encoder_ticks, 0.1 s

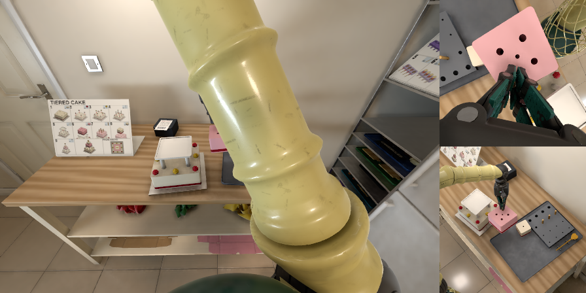R joints 145 -8 -32 100 14 -69 -42, 650 -436 250, -30 -4 -95, -14 99 0, 3. Torso joints 556. Base. Head -37 38. Camera 119 -53 616, 62 -48 -62, -61 -80 0
3703,1961,1689,3184,2208,1268,1573,3,556,0,0,2048,1624,2484

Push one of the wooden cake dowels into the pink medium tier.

3700,1942,1704,3125,2217,1218,1582,0,555,0,0,2048,1625,2484
